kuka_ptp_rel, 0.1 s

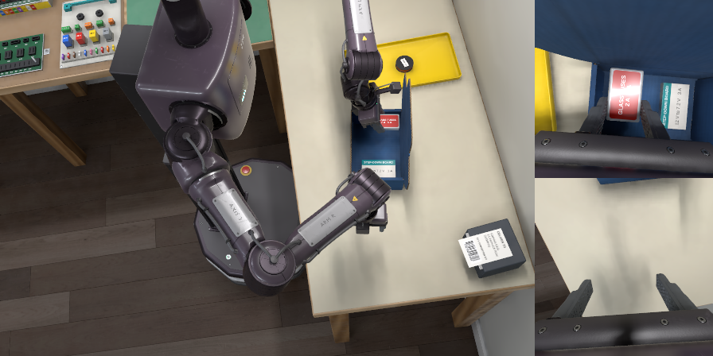R joints 82 51 -101 105 -75 -10 47, 438 -223 125, 0 0 -100, 99 11 0, 90. L joints 79 32 -106 108 -68 -35 -10, 452 101 106, 34 4 -94, 11 -99 0, 45. Torso joints 871. Base. Camera 466 -682 1561, -19 36 -91, 98 17 -14

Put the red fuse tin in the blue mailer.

R: PTP_REL {A1 0.02, A2 -0.06, A3 0.01, A4 -0.05, A5 -0.03, A6 0.02, A7 0.02}
L: PTP_REL {A1 -1.84, A2 -0.28, A3 -1.14, A4 -2.08, A5 3.05, A6 -1.27, A7 -2.49}
L: GRIP(42.8)
